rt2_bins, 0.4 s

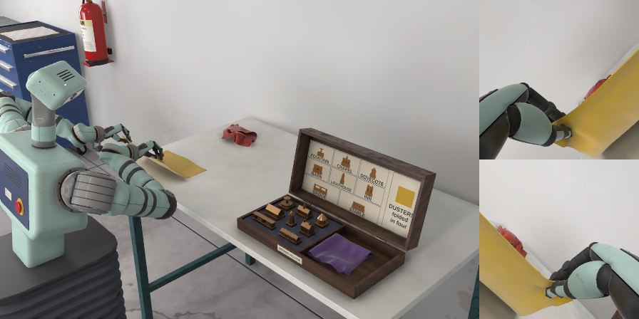R 502 133 117, 63 1 -78, 78 1 63, 0, tips 12 37 105, 18 41 105, 4 42 106. L 502 353 115, 63 1 -77, -77 0 -63, 0, tips 12 -36 104, 18 -42 106, 4 -40 106. Base. Camera -407 -1419 953, 58 69 -43, 76 -65 -3

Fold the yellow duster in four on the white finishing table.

0 134 128 170 127 180 127 255 128 128 128 128 128 128 128 128 128 134 129 171 127 180 129 255 128 128 128 128 128 128 128 128 128 128 128 128
